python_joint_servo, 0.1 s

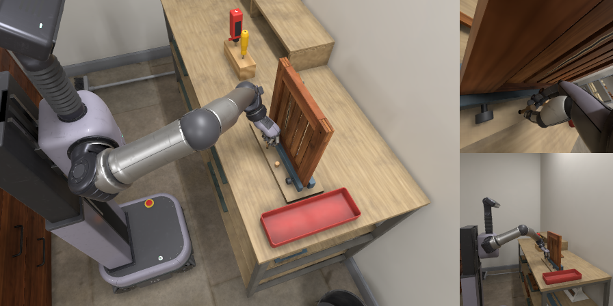R joints 119 10 45 83 92 75 -61, 576 -70 61, 0 0 -100, 58 -81 0, 8, tips 13 28 104, 20 48 106, 6 50 105, -8 36 47. Torso joints 700. Base. Camera 260 -578 877, 18 51 -84, 95 -32 1
arm.servo_j([2.070, 0.169, 0.782, 1.440, 1.599, 1.302, -1.056])
arm.gripper.move(0.008)
arm.move_thumb(0.013, 0.028, 0.104)
arm.move_index(0.020, 0.048, 0.106)
arm.move_middle(0.006, 0.050, 0.105)
arm.move_ring(-0.008, 0.036, 0.047)
torso.move(0.700)
base.move(0.000, 0.000, 0.000)

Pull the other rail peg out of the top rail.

arm.servo_j([2.064, 0.169, 0.779, 1.438, 1.595, 1.297, -1.054])
arm.gripper.move(0.000)
arm.move_thumb(0.014, 0.039, 0.101)
arm.move_index(0.019, 0.042, 0.104)
arm.move_middle(0.005, 0.045, 0.103)
